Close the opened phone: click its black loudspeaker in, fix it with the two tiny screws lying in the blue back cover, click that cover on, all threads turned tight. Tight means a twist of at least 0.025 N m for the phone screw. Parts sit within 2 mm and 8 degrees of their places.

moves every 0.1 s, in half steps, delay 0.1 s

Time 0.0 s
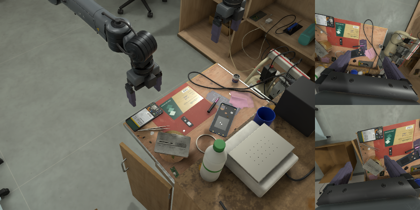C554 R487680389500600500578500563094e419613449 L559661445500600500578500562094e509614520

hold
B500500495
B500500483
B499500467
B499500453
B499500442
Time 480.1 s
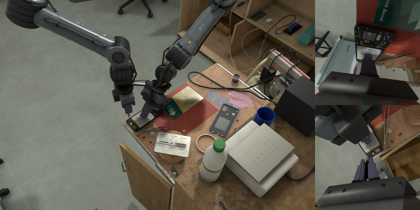C554 R468719402500600500520500402011e404613417 L482733404457582463565500424000e559649481

R497510500500606500500
R496510501500606500500
R497510503500604500500
R496510501500604500500e493522498
R496510501502604499500e497510497
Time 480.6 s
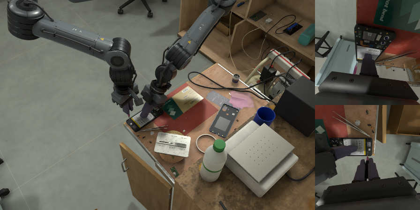C554 R467719402500600500429500430011e401622415 L482733404457582463565500424000e559649481

R496510501501604502500e500502503
R497510503501604502500e503506500
R497510503500604500500e499506498
R495510504500604500500e496508498
R495510504501606502500e500506500
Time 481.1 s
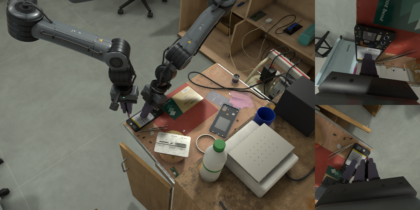C554 R467719402501600500402501521011e400622415 L482733404457582463565500424000e559649481

R497510505501606502500e503504500
R497510505498604501500e503504500
R497510505500604500500e503502497
R498510504501604502500e500504500
R498510504501604502500e503506500 Le500504500
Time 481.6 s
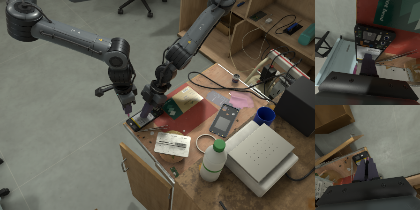C554 R467719402501600500465501594011e400622415 L482733404457582463565500424000e559649481

R498510504500604500500e503500500
R498510504500604500500e498506501
R498510504500604500500e502510499
R498510504500604500500e500508500
R498510504500598500500e497518500
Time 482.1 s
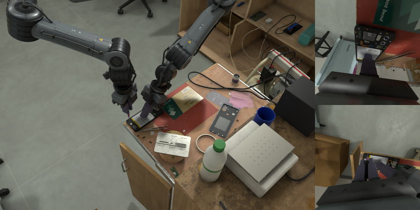C554 R467719403500600500559500581011e400622415 L482733404457582463565500424000e559649481

R498510504500560500500
R497510503500520500500
hold
hold
R498504501
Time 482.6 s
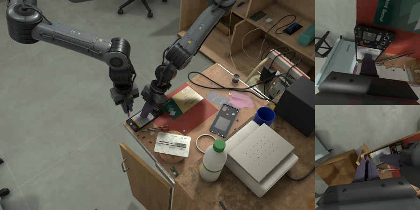C554 R467719403500600500589500545011e399624415 L482733404457582463565500424000e559649481

R500498500
R500490500
R500484500501494502500
R500490500501456502500
R500498500500416500500
R497500500500400500500e504470499
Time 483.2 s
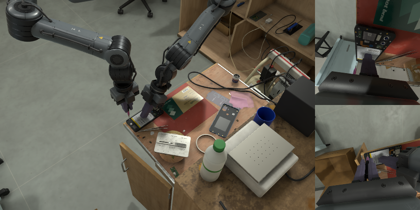C554 R467717403500600500576500565011e400622415 L482733404457582463565500424000e559649481

R497500500502398499500
R500500500502398499500
R500500500500398500500e514466507
R499500498500398500500
R499500498500396500500
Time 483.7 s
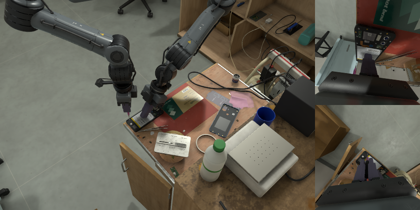C554 R467717402500600500487500599011e402614416 L482733404457582463565500424000e559649481

R500500500499396498500
R502500499499398498500e513468510
R502500499500398500500
R500500500500398500500e511486507
R500502500500398500500e501496502
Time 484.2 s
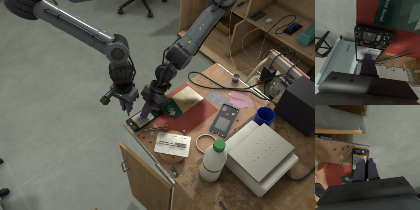C554 R467717402500600500410500543011e406606418 L482733404457582463565500424000e559649481

R500502500500396500500e501496502
R501500502500396500500e501496502
R501500502500398500500e496502498
R501500502500398500500e499504498
R501500502500396500500e501496502
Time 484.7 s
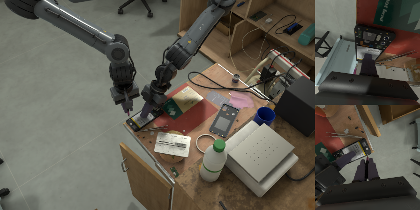C554 R467717402500600500414500448011e407606419 L482733404457582463565500424000e559649481

R500500503500396500500e501496502
R500500503500398500500e500500500
R500500503500398500500e500500500
R500500503500396500500e500500500
R500500503500396500500e496502498
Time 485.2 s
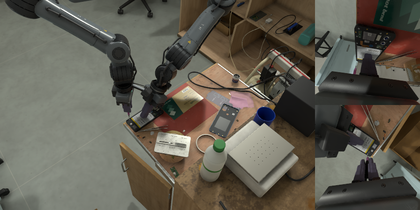C554 R468717402500600500497500400011e407605419 L482733404457582463565500424000e559649481

R498500501500398500500e496502498
R498502501500398500500
R498500501500396500500e501494502
R498500501500396500500
R496502501500406500500
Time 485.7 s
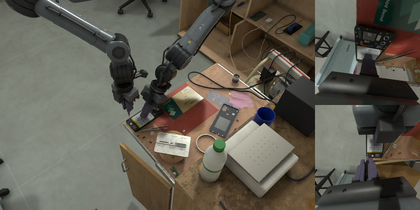C554 R468717403500600500582500443011e407604419 L482733404457582463565500424000e559649481

R498500501500442500500
R500500500500480500500
hold
R498500501
hold
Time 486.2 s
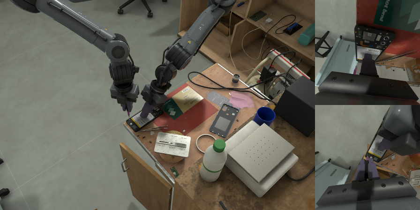C554 R467717402500600500597500476011e409602420 L482733404457582463565500424000e559649481

hold
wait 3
R500506500
R500512500
R500512503
R498508501
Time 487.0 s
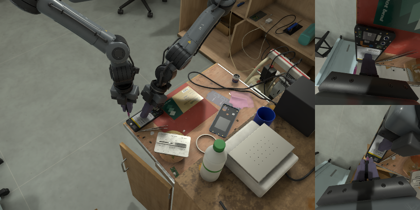C554 R467718403500600500597500476011e409602420 L482733404457582463565500424000e559649481

R498506501
R498504501
R497506503
R497508503500508500500
R498510501501544502500
R498510501501582502500
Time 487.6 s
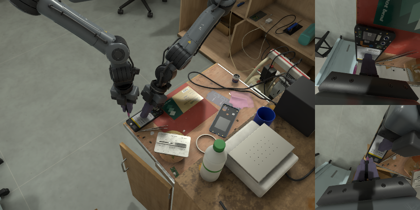C554 R467719403500600500595500469011e409603420 L482733404457582463565500424000e559649481

R498510501500600500500
R498510501499604498500
R498510501500604500500
R498510501502604499500
R498510501502604499500
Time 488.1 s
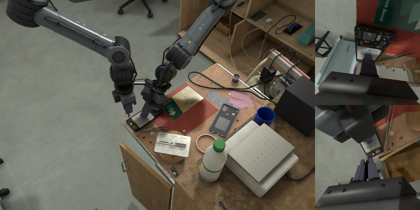C554 R468719402500600500530500405011e405611417 L482733404457582463565500424000e559649481

R498510501500604500500
R498510501500606500500
R497510503499606498500
R497510503499604498500
R498510501502604499500e493522498
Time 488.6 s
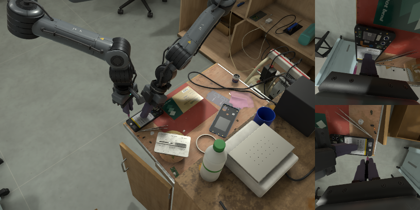C554 R467719402501600499436500423011e401620415 L482733404457582463565500424000e559649481

R498510501502604499500e497510500
R497510503500604500500e500506500
R497510503500604500500e496510501
R497510503500604500500e500506500
R497510503500606500500e500506500
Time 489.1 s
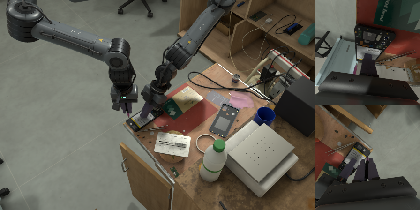C554 R467719402500600500401500511011e400623415 L482733404457582463565500424000e559649481

R497510503500606500500e498504501
R497510503500604500500e503500500
R497510503500604500500e500506500
R498510504500604500500e501500502
R497510505500604500500e500504500
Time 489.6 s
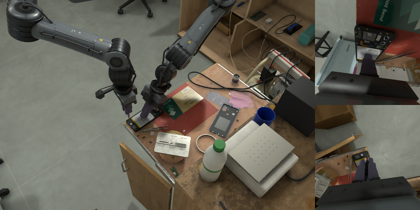C554 R467719402500600500456500590011e400623415 L482733404457582463565500424000e559649481

R498510504500604500500e500508500
R498510504500606500500e503502500
R498510504500606500500e503502500
R498510504500604500500e503502500
R498510504500604500500e500510500
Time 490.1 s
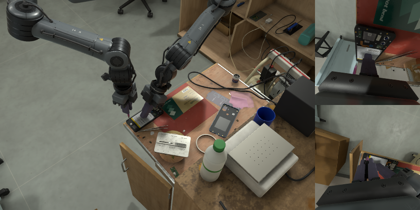C554 R467719402500600500551500586011e400622415 L482733404457582463565500424000e559649481

R498510504500596500500e499522498
R498510504500560500500
R498510504500522500500
hold
hold
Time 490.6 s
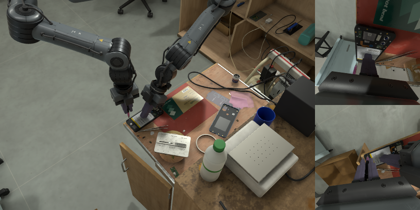C554 R467719403500600499589501545011e400624415 L482733404457582463565500424000e559649481

R498504501
R498498501
R500490500
R500486500500492500500
R500490500500456500500
R500498500500418500500
R498500501500400500500e507468502
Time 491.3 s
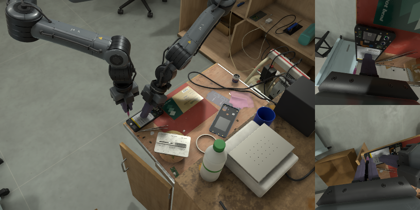C554 R467717402500600500581501558011e400622415 L482733404457582463565500424000e559649481

R498500501500398500500
R499500498500398500500
R499502498500398500500
R500500500500396500500e515466508
R500500500498396501500
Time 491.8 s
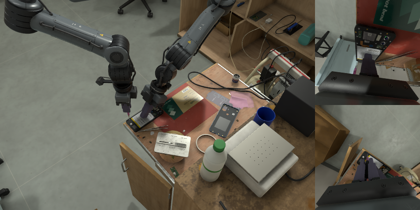C554 R467717402500600499498501600011e402615416 L482733404457582463565500424000e559649481

R502500499498398501500
R502500499500398500500
R500500500500396500500
R498500501500398500500e508480506
R500500500500398500500e505492503
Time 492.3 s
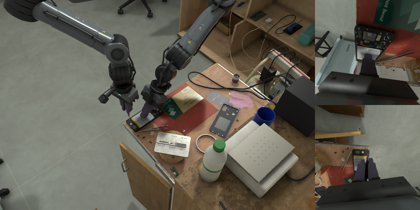C554 R467717402500600499414501552011e406606418 L482733404457582463565500424000e559649481

R501500502500398500500e503502500
R503500500500398500500e503504500
R503500500500396500500e500502500
R501500502500396500500e500500500
R500500503500398500500e501496502
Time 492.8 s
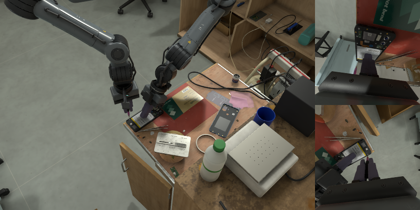C554 R468717402501600500410501457011e407606419 L482733404457582463565500424000e559649481

R500502503500398500500e501496502
R500502503500396500500e500500500
R500500503500396500500e500500500
R500500503500398500500e500500500
R500500503500398500500e500500500
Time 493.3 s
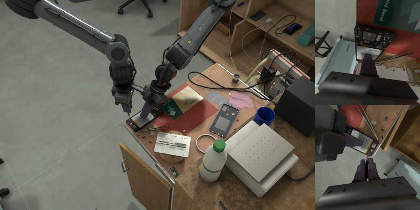C554 R468717402500600500487500401011e407605419 L482733404457582463565500424000e559649481

R500500503500396500500e500500500
R498500501500396500500e501496502
R498500501500398500500e500500500
R498500501500398500500
R498500501500404500500
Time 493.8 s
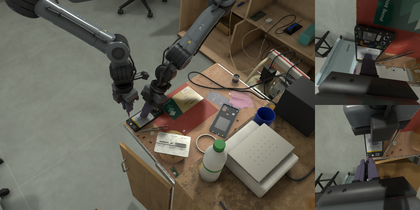C554 R468717403500600500576500435011e407605419 L482733404457582463565500424000e559649481

R498500501500440500500
hold
R498502501500498500500
hold
R498500501
hold
